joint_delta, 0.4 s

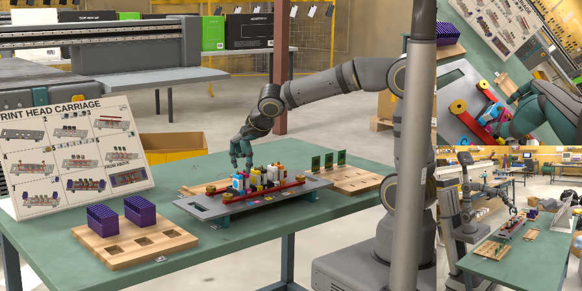R joints -11 -4 22 113 -28 42 49, 430 196 954, 0 -1 -100, 100 2 0, 26, tips 13 13 104, 12 66 106, 5 37 55. Torso joints 431. Base. Camera -693 1029 1390, 80 -54 -26, -56 -83 -1

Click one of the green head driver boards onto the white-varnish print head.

R476287426652625522369503t500497500i500502500m500500506 B500500500
